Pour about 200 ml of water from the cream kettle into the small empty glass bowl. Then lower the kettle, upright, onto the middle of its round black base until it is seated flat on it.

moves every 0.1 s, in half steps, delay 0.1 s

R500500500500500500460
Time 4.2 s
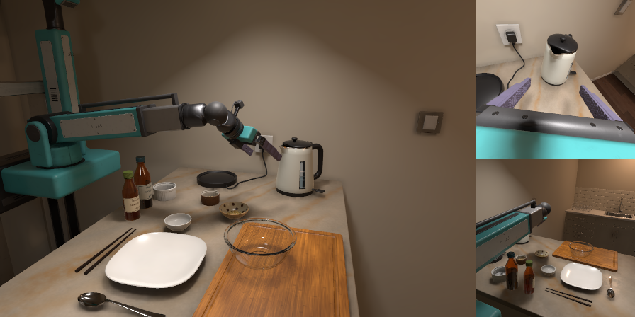C516 R526579514560562551568494427128e460538486

R502498502498498498460
R508494503491494495460
R515486506485486490460
R521480510478480486460
R528474513472474481465
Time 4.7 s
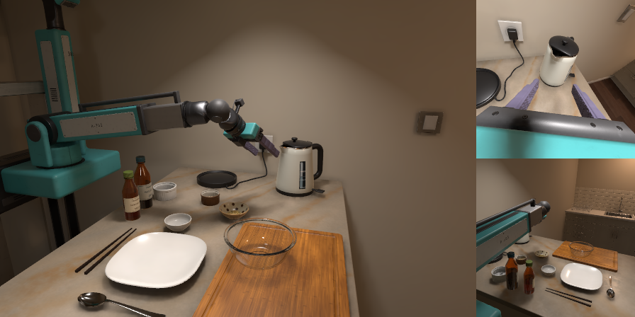C516 R529576516559563550574482435066e463535487

R532468516465468476500
R537466520461464474500
R537468520459462475500
R537468520459462475500
R537470522459462477500
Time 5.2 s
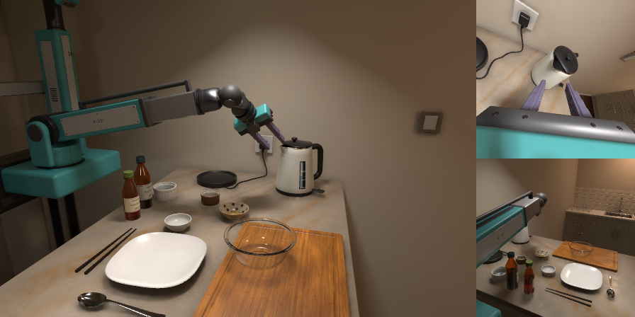C516 R538568521558567546581447475052e473526494

R537470522459462477500
R535472522461460476500
R535476522461460476500
R535478524459460479500
R535480526459460479500
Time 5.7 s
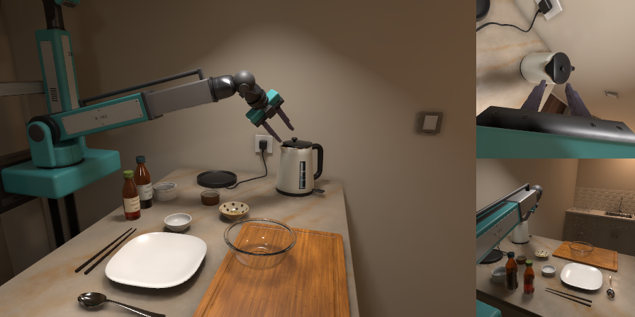C516 R548560527557571541567431527052e484517502

R535484524461460480500
R533488524461458480500
R533490526460458483500
R533492526460458483500
R533496526460456483500
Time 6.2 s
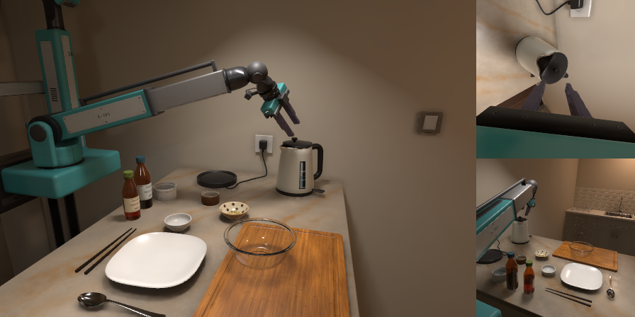C516 R557557534555576536536440572052e494511511

R533498526462456484500
R533500528462456484500
R533504528460456485500
R533508528460454487500
R534512530462454488500
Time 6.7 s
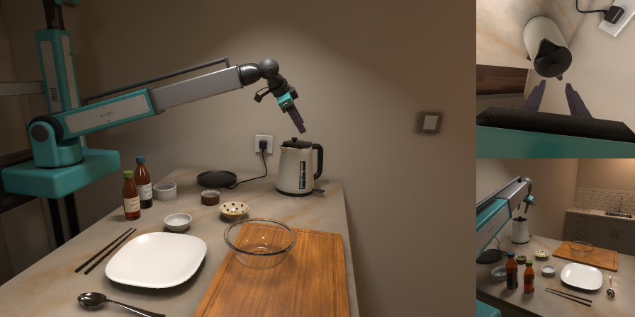C516 R565558541552580530497466594052e503509519

R534516532465456490500
R534520532467460490500
R534522530473464491500
R528524529481474494500
R523522524488484497500
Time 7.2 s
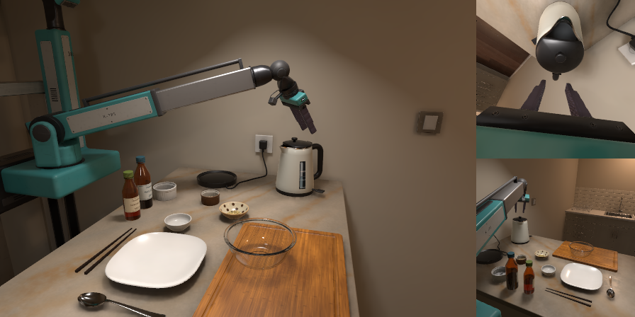C516 R574564550549584525458498591052e516511532

R514514515
hold
hold
R502502500
R508512503
R517524506500502500500
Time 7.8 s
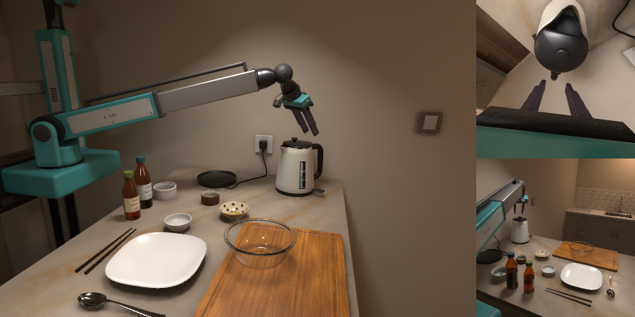C516 R577566552549584524455500590052e519513534

R527538509500504500500
R535552510500504500500
R540560512500504500500
R538560514
R532550514
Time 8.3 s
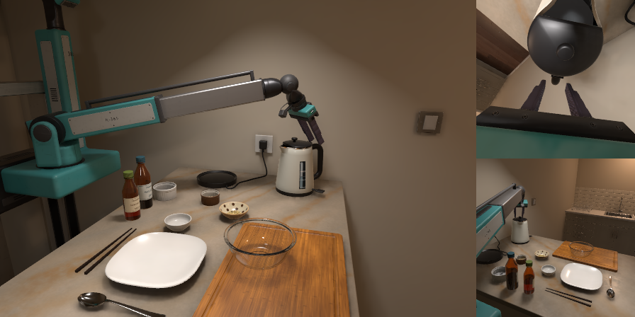C516 R585579555549584523458500591052e527525538

R523542511
R517530508
R513522505
R506512503
hold
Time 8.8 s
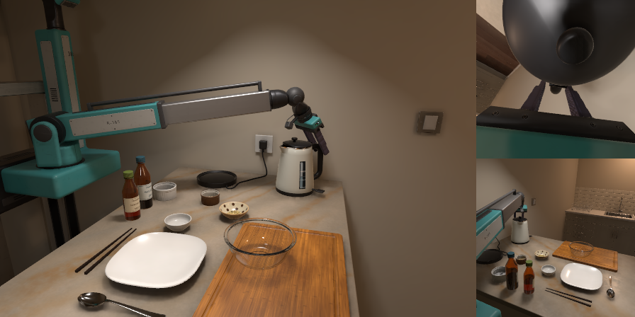C516 R590588558549584523458500591052e531532539

hold
R500500500500500500460
R500500500500500500460
R500500500500500500460
hold
R500498500500500500467
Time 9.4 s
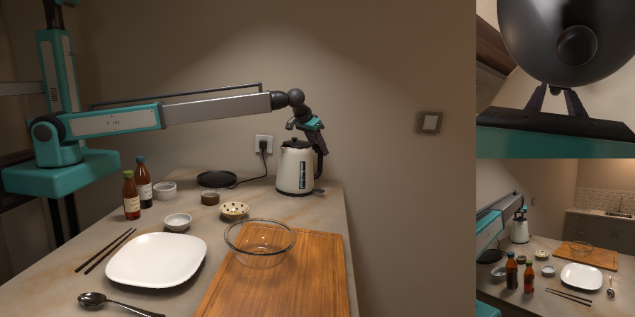C516 R590588558549584523458500591033e531532540

hold
hold
hold
hold
hold
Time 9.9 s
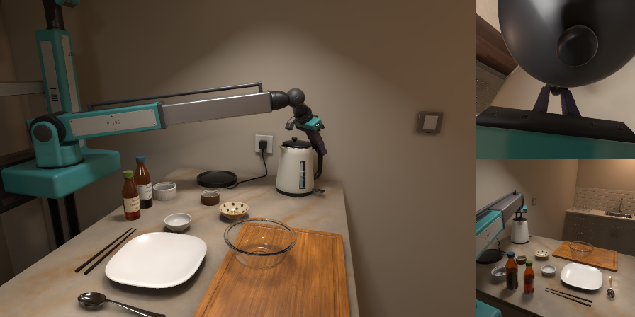C516 R590588558549584523458500591024e531532540

hold
hold
R492488497504500496500
R487478491505502489500
R489474473505512487500
R497476454505524489500
